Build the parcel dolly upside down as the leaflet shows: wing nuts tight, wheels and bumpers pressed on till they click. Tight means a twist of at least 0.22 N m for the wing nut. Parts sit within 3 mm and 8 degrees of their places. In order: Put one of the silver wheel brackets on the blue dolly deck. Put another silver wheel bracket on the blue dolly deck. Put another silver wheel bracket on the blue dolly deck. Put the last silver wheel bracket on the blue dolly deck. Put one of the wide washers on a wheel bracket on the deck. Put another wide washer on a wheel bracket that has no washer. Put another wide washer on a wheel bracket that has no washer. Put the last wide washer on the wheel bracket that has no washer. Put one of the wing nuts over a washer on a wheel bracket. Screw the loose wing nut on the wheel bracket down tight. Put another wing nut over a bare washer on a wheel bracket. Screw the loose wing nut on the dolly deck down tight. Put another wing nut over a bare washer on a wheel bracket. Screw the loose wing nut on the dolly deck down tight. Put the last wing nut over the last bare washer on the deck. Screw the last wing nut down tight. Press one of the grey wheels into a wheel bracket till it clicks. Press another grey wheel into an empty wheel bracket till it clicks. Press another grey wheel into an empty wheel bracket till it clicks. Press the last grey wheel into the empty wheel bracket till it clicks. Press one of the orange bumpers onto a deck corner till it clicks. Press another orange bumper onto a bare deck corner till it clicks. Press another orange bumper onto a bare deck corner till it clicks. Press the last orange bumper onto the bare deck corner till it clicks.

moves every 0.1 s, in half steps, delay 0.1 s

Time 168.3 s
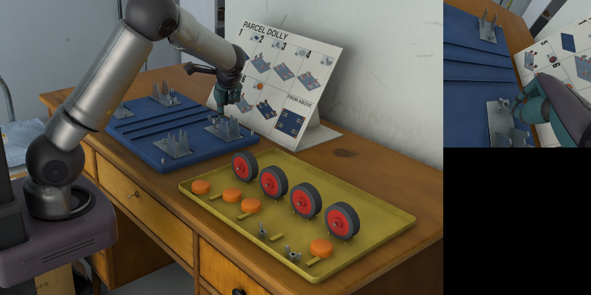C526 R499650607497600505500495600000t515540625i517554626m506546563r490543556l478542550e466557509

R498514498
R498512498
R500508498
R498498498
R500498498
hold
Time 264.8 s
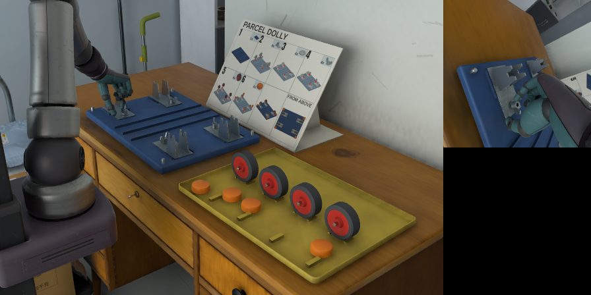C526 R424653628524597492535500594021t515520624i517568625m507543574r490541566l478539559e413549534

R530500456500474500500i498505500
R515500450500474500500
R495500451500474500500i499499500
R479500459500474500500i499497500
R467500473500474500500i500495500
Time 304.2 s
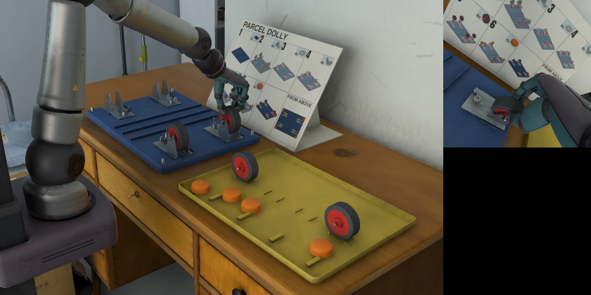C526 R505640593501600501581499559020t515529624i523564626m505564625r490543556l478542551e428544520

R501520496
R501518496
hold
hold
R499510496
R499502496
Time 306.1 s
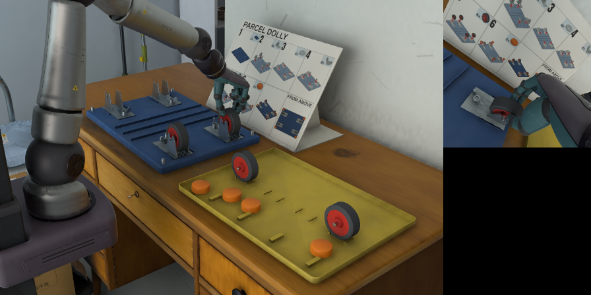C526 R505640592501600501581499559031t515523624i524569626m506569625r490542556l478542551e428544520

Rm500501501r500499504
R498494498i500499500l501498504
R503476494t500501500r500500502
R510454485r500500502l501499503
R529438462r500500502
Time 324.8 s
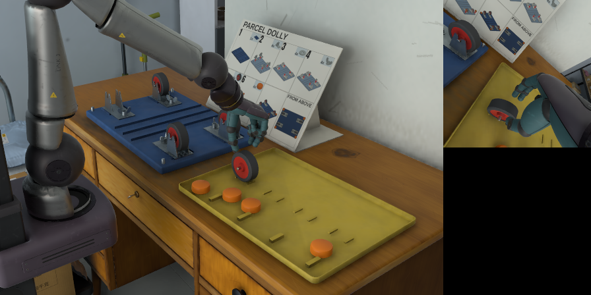C526 R513640541500600500578500562040t515520624i524574625m507574625r490540566l478539559e423540499

hold
R500508500
R500518500
R502530500
R502536500
R502534500
R500528500
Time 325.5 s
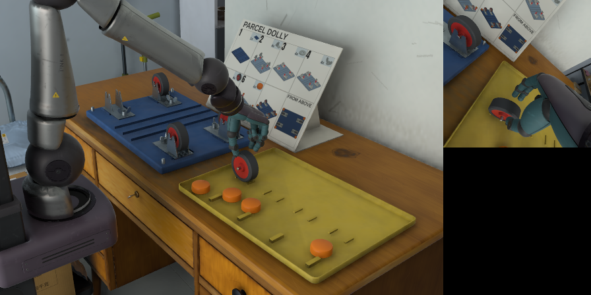C526 R513644541500600500578500562040t515520624i524574625m507574625r490540566l478539559e426541500

R498520498
hold
hold
hold
hold
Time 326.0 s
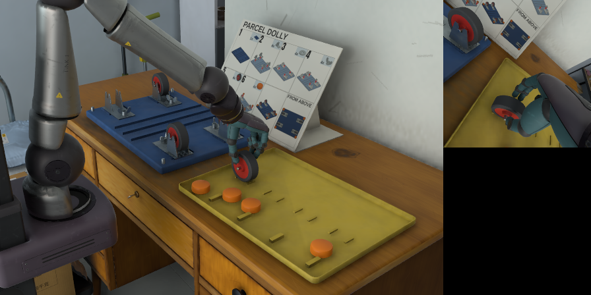C526 R513648541500600500578500562040t515520624i524574625m507574625r490540566l478539559e428541500

Rt500506500i500494500m499495500
Rt500512500i500488500m499489500
Rt500512500i500488500m500489500
Rt500502500i500499500m500499500
Rt501509497i499496498m500498498r500500499l501501499
Rt502519494i498492497m500493497r500500497l501500497
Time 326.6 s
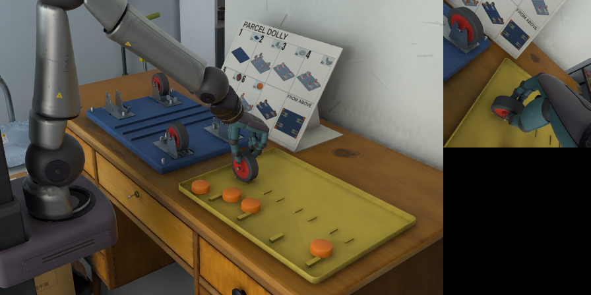C526 R513648541500600500578500562024t515527625i524565626m506566626r490540566l478539559e428541500

Rt503523492i498488496m500489496l501500497
Rr500500497l501500497
Rt502523492i499486496m499488496r500500497
Rr500500497l500500498
Rr500500497l500500498
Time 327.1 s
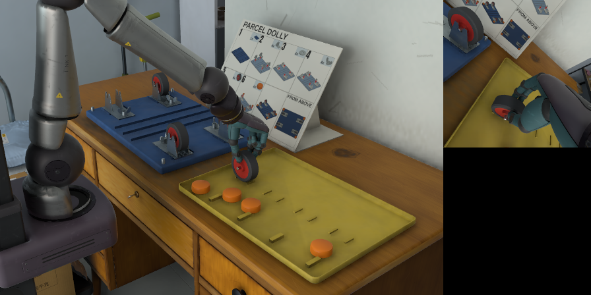C526 R513648541500600500578500562021t515530624i523565625m507566625r490540562l479539555e428541500

Ri498487496l500501498
Rr500501497l500501498
hold
hold
R500498500r500501499l500501499
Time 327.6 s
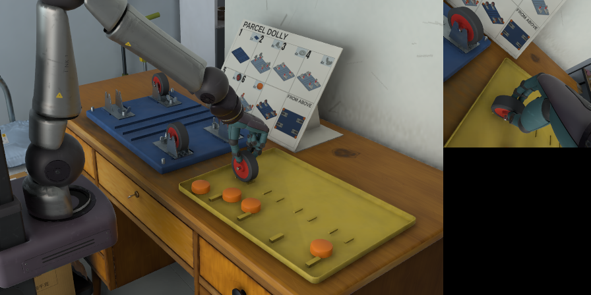C526 R513648541500600500578500562021t515529624i524565625m506565625r490541557l479540552e428541500

R500498502
hold
R498500500r499501499l500501499
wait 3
R498476500
R495450503
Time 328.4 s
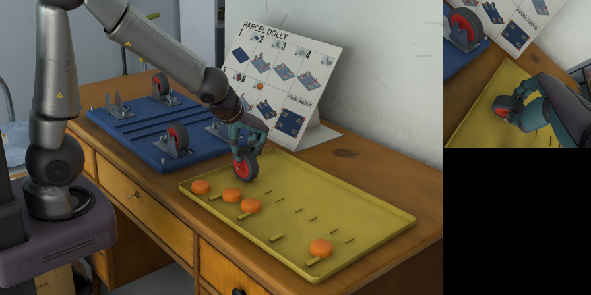C526 R513648541500600500578500562021t515529624i524565625m506565625r490542556l478542551e428541500

R490416515
R480396528
R465392550
R450400570
R437420590
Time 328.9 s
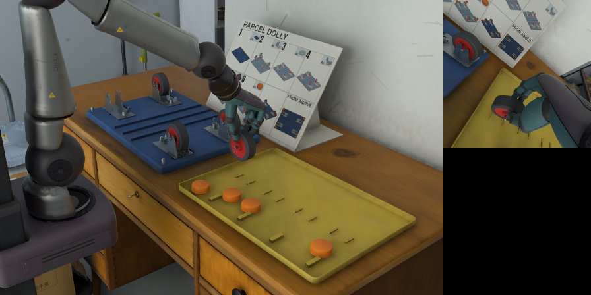C526 R511633545500600500578500562021t515530624i524565625m506565625r490542556l478542551e419540497

R429438603
R424458611502502500500
R422472617
R419484618502502500500
R419490618
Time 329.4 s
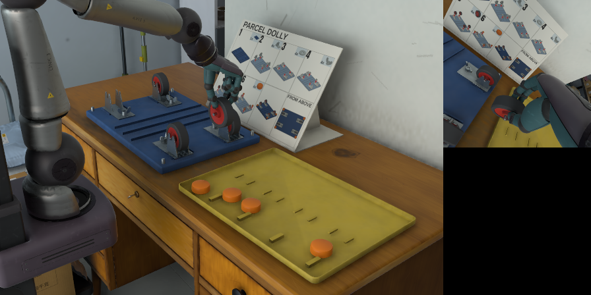C526 R497622565500600500579500562021t515530624i524565625m506565625r490542556l478542551e413540494

R417496618502502500500
R414496615
R410498613502502500500
R406496610
R403496606
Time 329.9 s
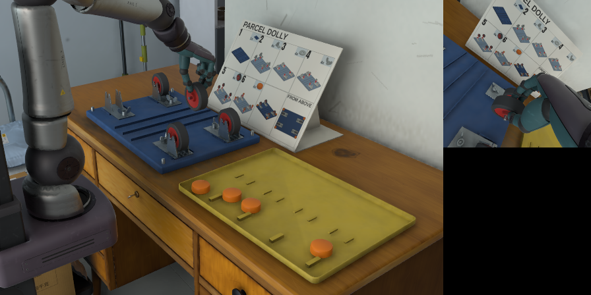C526 R481621589500600500579500561021t515530624i524565625m506565625r490542556l478542551e417540498

R399498603502502500500
R396498599
R394498597
R391496592
R387496590500502500500
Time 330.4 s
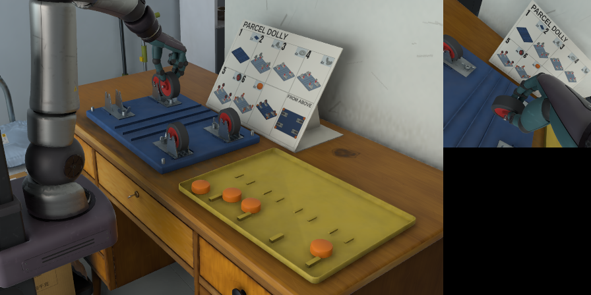C526 R461621610500600501580499560021t515530624i524565625m506565625r490542556l478542551e423541508

R384498585
R380498581
R378500578502502500500
R379504576e494530588
R383510575
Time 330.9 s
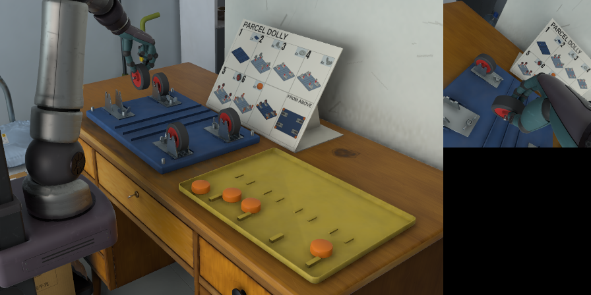C526 R438621628500600501580500559021t515530624i524565625m506565625r490542556l478542551e425545523

R390518570502502498500
R408526556
R432532541
R461524523
hold
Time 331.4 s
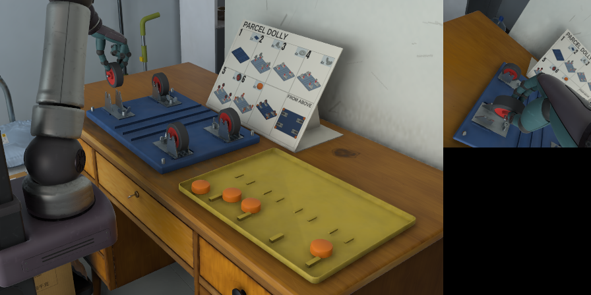C526 R418625641501600501581498558021t515530624i524565625m506565625r490542556l478542551e421551539

hold
hold
hold
R500514498498500502500
R502530498498502502500
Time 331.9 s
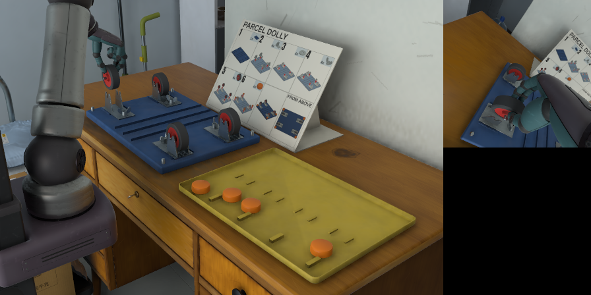C526 R416627643501600502581498558021t515530624i524565625m506565625r490542556l478542551e420553541

R504546499
R502550498
R500550498
R498548498
R501542496
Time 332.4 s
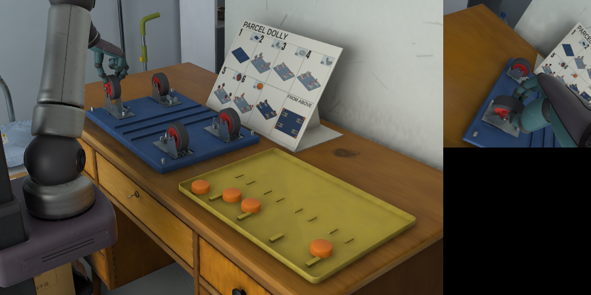C526 R416636643500600500582500558021t515530624i524565625m506565625r490542556l478542551e421554544

R501532496
R501526496
R498524498
R498520498
R501522496
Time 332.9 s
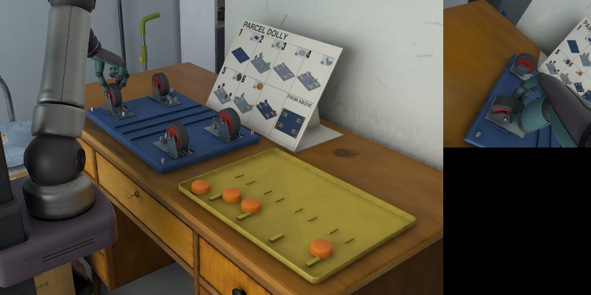C526 R416641643500600501582499558020t515529624i524565625m506565625r490542556l478542551e420556546

R501524496
R501522496
R499514496
R499504496
R499498496
R501494496
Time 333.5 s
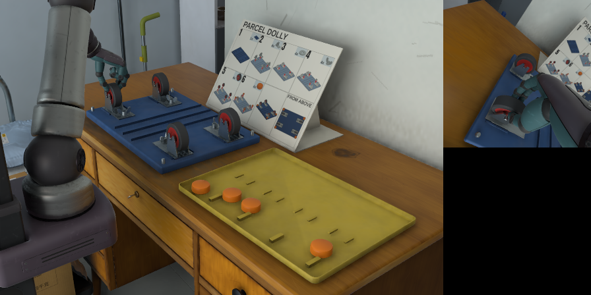C526 R416641643500600501582499558020t515530624i524565625m506565625r490542556l478542551e420556546

R501492496
hold
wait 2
Rt501512497i499494498m500494498
R499492496t499500500i500499500m500499500
Rt500498500i500502500m500502500
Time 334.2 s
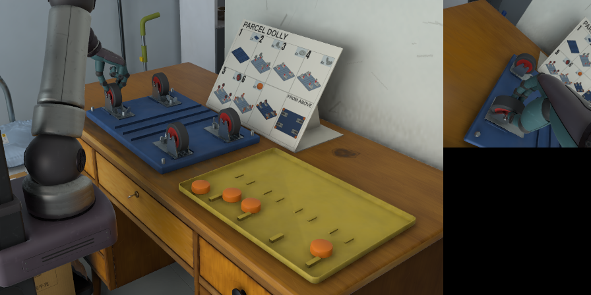C526 R416641643500600500582500558022t515529624i524565625m506566625r490542556l478542551e420556546

Rt500496500i500504500m500504500
Rt500493500i500506500m500506500r500499502l500499501
Ri500505500m500505500r501497503l501497503
Rt500497500m500502500r500499506l500499504
Rr500500504l500499503
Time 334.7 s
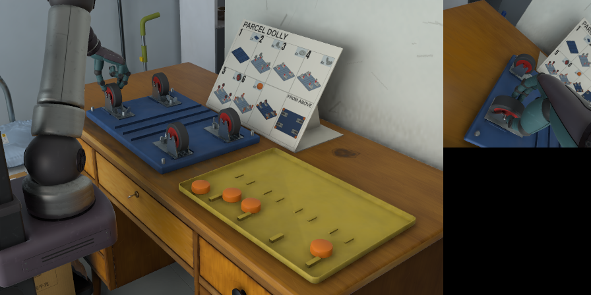C526 R416640643500600501582499558036t515522624i524572626m506573626r490540559l478540553e420555545

Rr500500503l501499505
Rr500500502
R501498496r500500502l501500504
Rr500500502l500500502
Rr500500502
Rr500500502
